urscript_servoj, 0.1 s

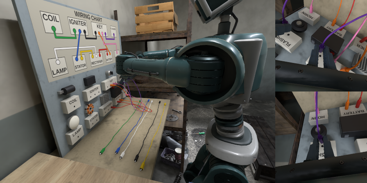R joints 92 38 -92 75 -110 60 -155, 681 -234 222, 59 3 -81, -26 96 -15, 13. L joints 92 -7 -95 55 61 -60 96, 647 -118 221, 64 -17 -75, -25 88 -41, 13. Torso joints 461. Base. Camera -14 625 471, 55 -77 -32, -83 -56 -6
servoj([1.6018, 0.6636, -1.6096, 1.3067, -1.9274, 1.0468, -2.7017]) # right
rq_move(225) # right
servoj([1.6013, -0.1196, -1.6607, 0.9632, 1.0604, -1.0534, 1.6682]) # left
rq_move(225) # left
set_torso([0.461])
set_base([0.000, 0.000, 0.0000])

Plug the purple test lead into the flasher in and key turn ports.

servoj([1.6041, 0.6495, -1.6058, 1.2751, -1.9170, 1.0469, -2.7220]) # right
rq_move(255) # right
servoj([1.6018, -0.1096, -1.6561, 0.9594, 1.0653, -1.0505, 1.6534]) # left
rq_move(255) # left
set_base([0.000, 0.000, -0.0004])
